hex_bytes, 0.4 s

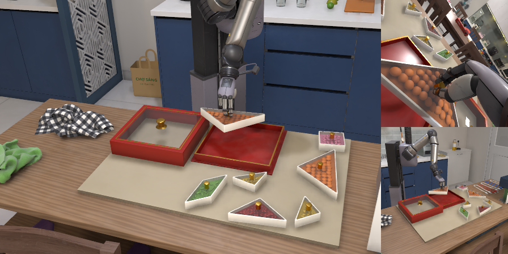R 91 713 1284, -2 100 -8, -29 -9 -95, 6, tips 13 28 105, 20 46 106, 5 47 105, -9 36 47. Base. Camera 852, -3 51 86, 100 6 0

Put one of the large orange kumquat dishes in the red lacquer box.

95463F92180A7F1834FFF800800800800800800800800800800800800800800800
